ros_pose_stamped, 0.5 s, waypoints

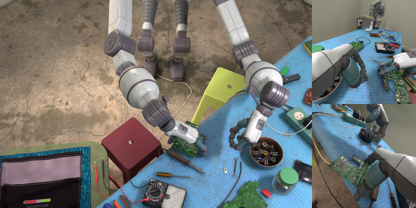R 1006 130 15, 2 5 -100, 29 96 6, 119, tips 21 -14 152, 30 130 154, 6 130 154. L 1013 300 89, 2 -60 -80, -100 -4 1, 0, tips 24 -47 133, 28 -66 135, 9 -54 85. Camera 1746 44 1397, -56 -3 -83, -6 100 0
right_pose: {position: {x: 1.0057, y: 0.1296, z: 0.0153}, orientation: {x: 0.147, y: 0.989, z: 0.027, w: 0.005}}
right_gripper: {position: 0.1190}
right_thumb: {thumb_x: 0.0213, thumb_y: -0.0136, thumb_z: 0.1519}
right_index: {index_x: 0.0299, index_y: 0.1296, index_z: 0.1536}
right_middle: {middle_x: 0.0057, middle_y: 0.1302, middle_z: 0.1542}
left_pose: {position: {x: 1.0134, y: 0.3003, z: 0.0893}, orientation: {x: 0.684, y: -0.656, z: 0.227, w: 0.223}}
left_gripper: {position: 0.0000}
left_thumb: {thumb_x: 0.0243, thumb_y: -0.0466, thumb_z: 0.1330}
left_index: {index_x: 0.0277, index_y: -0.0656, index_z: 0.1354}
left_middle: {middle_x: 0.0087, middle_y: -0.0541, middle_z: 0.0850}

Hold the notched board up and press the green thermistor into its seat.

right_pose: {position: {x: 1.0056, y: 0.1295, z: 0.0154}, orientation: {x: 0.147, y: 0.989, z: 0.024, w: 0.003}}
right_thumb: {thumb_x: 0.0212, thumb_y: -0.0135, thumb_z: 0.1519}
right_index: {index_x: 0.0300, index_y: 0.1295, index_z: 0.1536}
right_middle: {middle_x: 0.0057, middle_y: 0.1302, middle_z: 0.1545}
left_pose: {position: {x: 1.0140, y: 0.3005, z: 0.0882}, orientation: {x: 0.685, y: -0.656, z: 0.227, w: 0.223}}
left_thumb: {thumb_x: 0.0242, thumb_y: -0.0480, thumb_z: 0.1316}
left_index: {index_x: 0.0279, index_y: -0.0640, index_z: 0.1340}
left_middle: {middle_x: 0.0086, middle_y: -0.0539, middle_z: 0.0856}
